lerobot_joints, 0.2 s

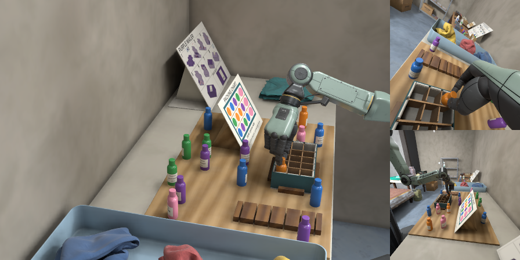R joints 38 13 95 37 -93 -64, 544 -193 111, 3 3 -100, 83 56 4, 5, tips 20 40 148, 21 73 150, 9 54 76, -13 51 67. Torso joints 718. Base. Camera 1314 937 908, -35 -82 -46, -92 39 0
{"j1.pos": 37.7, "j2.pos": 12.9, "j3.pos": 95.4, "j4.pos": 37.0, "j5.pos": -93.3, "j6.pos": -64.4, "grip.pos": 4, "thumb_x.pos": 19.6, "thumb_y.pos": 39.6, "thumb_z.pos": 148.2, "index_x.pos": 21.2, "index_y.pos": 73.0, "index_z.pos": 149.6, "middle_x.pos": 8.6, "middle_y.pos": 53.6, "middle_z.pos": 76.4, "ring_x.pos": -13.5, "ring_y.pos": 51.4, "ring_z.pos": 67.4, "t1.pos": 718.2, "forward.pos": 0.0, "left.pos": 0.0, "turn_left.pos": 0.0}

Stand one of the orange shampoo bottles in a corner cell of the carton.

{"j1.pos": 37.7, "j2.pos": 12.6, "j3.pos": 94.9, "j4.pos": 36.9, "j5.pos": -92.5, "j6.pos": -65.0, "grip.pos": 0, "thumb_x.pos": 19.6, "thumb_y.pos": 41.6, "thumb_z.pos": 148.2, "index_x.pos": 21.2, "index_y.pos": 71.0, "index_z.pos": 149.6, "middle_x.pos": 8.5, "middle_y.pos": 53.6, "middle_z.pos": 76.3, "ring_x.pos": -13.5, "ring_y.pos": 50.4, "ring_z.pos": 67.4, "t1.pos": 718.2, "forward.pos": 0.0, "left.pos": 0.0, "turn_left.pos": 0.0}
